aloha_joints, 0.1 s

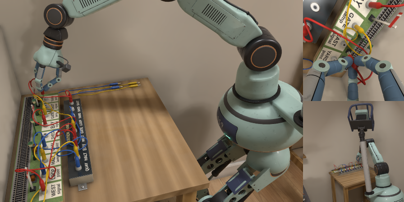R joints 17 39 65 18 46 -31, 674 -163 116, 39 6 -92, 92 7 39, 5, tips 0 -10 145, 9 4 146, -11 5 146. Torso joints 193. Base. Camera 557 744 612, -24 -80 -55, -96 29 0
[0.296, 0.682, 1.132, 0.306, 0.803, -0.540, 0.04, 0.000, -0.010, 0.145, 0.009, 0.004, 0.146, -0.011, 0.005, 0.146, 0.193, 0.000, 0.000, 0.000]

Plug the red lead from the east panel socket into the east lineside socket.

[0.293, 0.698, 1.161, 0.320, 0.757, -0.556, 0.00, 0.000, 0.000, 0.140, -0.012, -0.004, 0.133, 0.010, -0.004, 0.132, 0.193, 0.000, 0.000, 0.000]
